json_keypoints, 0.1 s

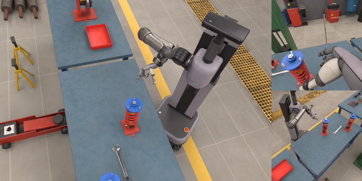R 419 -218 368, 67 39 -63, 37 -91 -18, 61, tips 12 -11 103, 12 89 104, 6 37 62, -8 33 56. Base. Camera 1082 65 1349, -49 -25 -83, -57 81 9
{"arm": {"points": [339.2, -265.5, 443.5, 404.3, -181.4, 374.8, 434.2, -255.2, 360.5], "thumb": [12.3, -10.7, 102.9], "index": [12.5, 88.6, 103.6], "middle": [5.7, 37.1, 61.8], "ring": [-8.3, 33.5, 55.6]}, "base": [0.0, 0.0, 0.000]}

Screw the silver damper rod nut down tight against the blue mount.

{"arm": {"points": [321.2, -266.2, 443.0, 389.3, -181.7, 377.8, 419.1, -255.6, 363.4], "thumb": [12.4, -10.9, 102.9], "index": [12.5, 88.8, 103.5], "middle": [5.7, 37.1, 61.9], "ring": [-8.3, 33.5, 54.9]}, "base": [-0.1, -0.1, 0.000]}
